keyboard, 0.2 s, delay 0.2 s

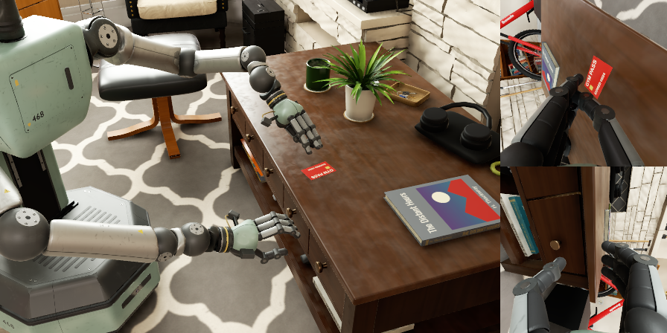R 59 879 907, 92 30 26, 29 -95 9, 55, tips 0 -37 145, 23 36 147, 0 36 147, -23 36 147. L 141 808 1215, 54 60 -58, -42 80 44, 0, tips 0 -13 142, 23 -9 155, 0 -26 158, -23 -9 155. Camera 1055, -2 59 81, 100 3 0

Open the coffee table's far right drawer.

R> d1 f17 s1 L> d1 thumb 0 -2 -2
